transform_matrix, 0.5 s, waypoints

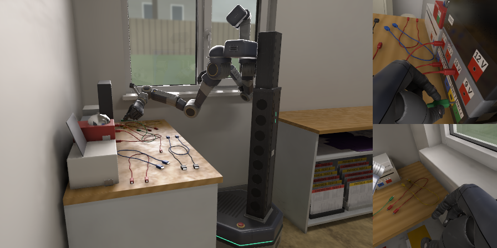R 365 -95 1044, -10 73 -68, 99 13 0, 19, tips 15 23 125, 15 71 125, 6 43 74, -10 40 66, -21 39 59. L 523 478 870, 38 63 -68, 85 -53 -1, 0, tips 14 -37 124, 16 -58 125, 7 -45 62, -10 -43 56, -22 -42 51. Base. Camera -554 1438 1175, 55 -80 -23, -82 -57 0
right matrix: -0.084 0.992 -0.096 0.365 0.676 0.128 0.726 -0.095 0.733 -0.004 -0.681 1.044; gripper: 0.019; thumb: 0.015 0.023 0.125; index: 0.015 0.071 0.125; middle: 0.006 0.043 0.074; ring: -0.010 0.040 0.066; little: -0.021 0.039 0.059
left matrix: 0.366 0.849 0.381 0.523 0.573 -0.528 0.626 0.478 0.733 -0.011 -0.680 0.870; gripper: 0.000; thumb: 0.014 -0.037 0.124; index: 0.016 -0.058 0.125; middle: 0.007 -0.045 0.062; ring: -0.010 -0.043 0.056; little: -0.022 -0.042 0.051
base: 0.000 0.000 0.000

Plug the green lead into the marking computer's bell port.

right matrix: -0.084 0.992 -0.097 0.365 0.676 0.128 0.726 -0.095 0.732 -0.004 -0.681 1.044; thumb: 0.015 0.022 0.124; index: 0.015 0.070 0.125
left matrix: 0.322 0.885 0.337 0.530 0.602 -0.466 0.649 0.496 0.731 -0.007 -0.682 0.805; thumb: 0.019 -0.058 0.115; index: 0.020 -0.037 0.116; middle: 0.007 -0.045 0.063; little: -0.021 -0.041 0.052
